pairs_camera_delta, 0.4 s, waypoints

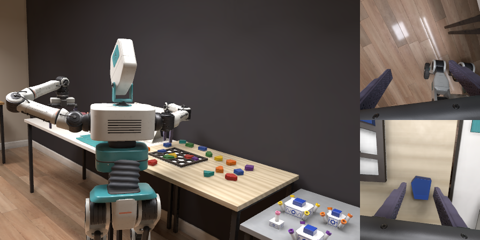R -93 150 2390, -6 98 18, -63 -18 75, 61. L -694 33 1893, -6 98 19, 87 -5 50, 128. Base. Camera 656, 5 -98 -19

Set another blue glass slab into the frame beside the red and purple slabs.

R: position x=-1 y=+24 z=+6 rotation rx=+0.4 ry=-0.4 rz=-0.3 | L: position x=+0 y=+0 z=+0 | base forward=+0 left=+0 turn_left=+0.0
